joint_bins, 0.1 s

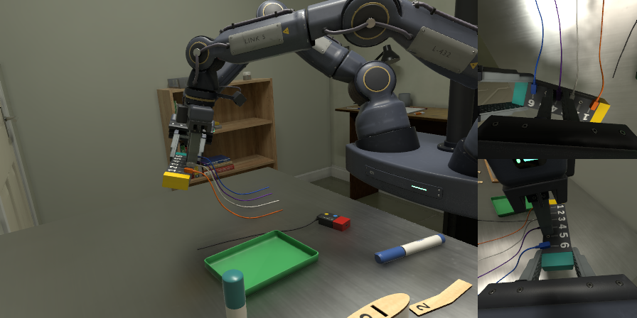R joints 28 42 12 84 41 45 51, 611 -235 122, 45 69 -57, 89 -37 26, 50. L joints -35 74 4 36 -25 68 32, 613 -172 136, 24 -10 -97, 19 98 -6, 15. Torso joints 538. Camera 810 555 329, -38 -89 -27, -91 41 -9

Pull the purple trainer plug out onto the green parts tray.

128 128 128 128 128 128 128 92 128 128 128 128 128 128 128 0 128
